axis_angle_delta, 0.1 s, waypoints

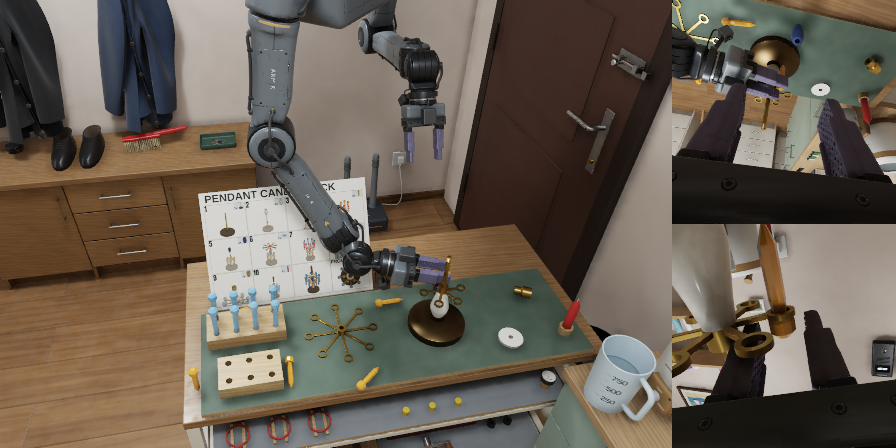R 390 -141 152, 92 39 -9, -39 92 -1, 34. L 254 6 354, 27 -31 -91, 75 66 0, 60. Base. Camera 592 -1057 1016, -37 69 -63, 87 49 2

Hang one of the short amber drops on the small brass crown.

right position: 0.0 -0.1 0.1; gripper: 3.4
left position: -0.1 0.0 0.0
base: 0.0 -0.1 0.0
